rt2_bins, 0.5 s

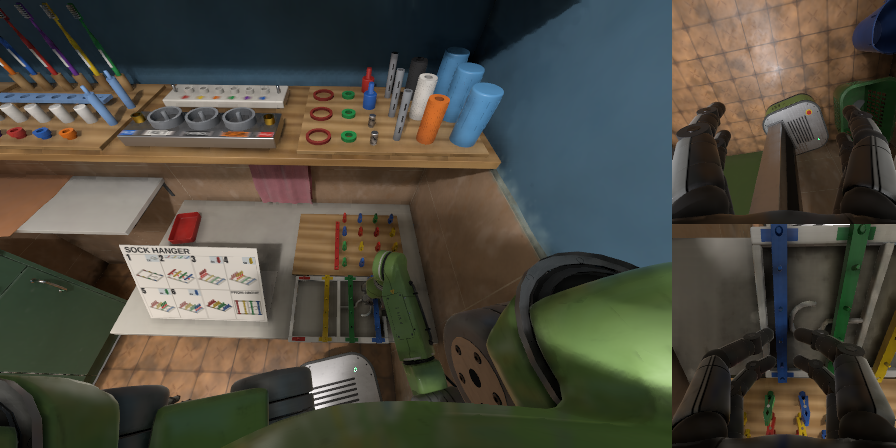R 313 -201 873, 0 -1 -100, 20 98 -1, 21, tips 19 -18 146, 18 19 146, -18 18 146, -18 -18 146. L 83 440 872, 0 0 -100, 91 -42 0, 126, tips 18 74 147, 18 -74 147, -18 -74 147, -18 74 147. Base. Head -12 54. Camera 101 -14 1654, 57 -12 -81, -20 -98 0

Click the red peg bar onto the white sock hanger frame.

0 213 151 142 128 127 126 197 128 127 128 128 129 128 128 129 128 128 127 129 129 128 128 128 128 128 0 128 128 128 128 128 128 128 128 128 128 128 128 128 128 128 128 128
